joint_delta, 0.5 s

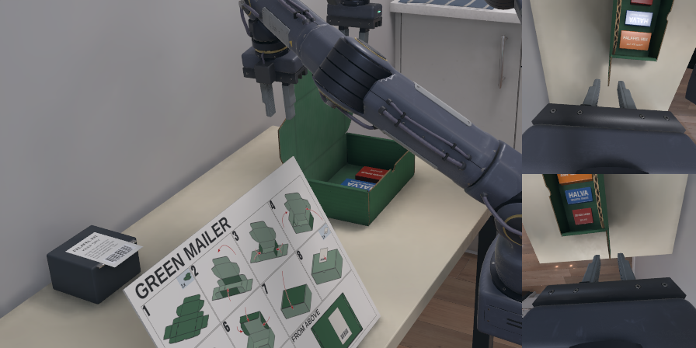R joints 2 49 24 39 -31 98 -83, 617 -198 234, -2 12 -99, 100 9 -1, 31. L joints 8 48 50 55 -46 96 -54, 582 129 236, 1 -12 -99, -100 -10 1, 32. Torso joints 457. Base. Camera -305 1340 832, 55 -71 -44, -81 -59 -6

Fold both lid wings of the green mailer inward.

R519501501562502441497469 L515514488547498452520468 B500500500
